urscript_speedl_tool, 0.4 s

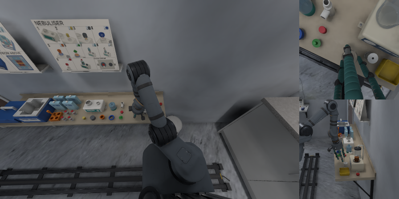R -122 792 455, -22 95 24, 34 -16 93, 57. Camera 840, 0 79 61, 100 0 0

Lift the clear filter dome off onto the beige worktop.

speedl(in_tool([-0.005, -0.004, 0.020, -0.01, 0.01, -0.02]), a=5)
rq_move(115)
